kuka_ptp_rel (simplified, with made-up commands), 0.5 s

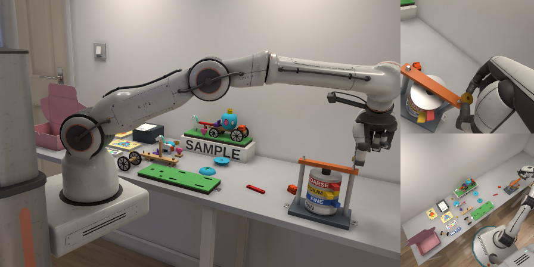R joints 57 57 36 10 89 -102, 589 -561 191, 1 -1 -100, 97 22 1, 12, tips 25 41 154, 25 85 156, 9 64 89, -15 61 80, -31 59 72. Torso joints 462. Base. Camera -429 -768 532, 75 59 -28, 63 -78 5

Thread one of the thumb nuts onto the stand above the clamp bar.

PTP_REL {A1 0.16, A2 -2.03, A3 5.15, A4 2.22, A5 -3.05, A6 -0.88}
GRIP(0.0)
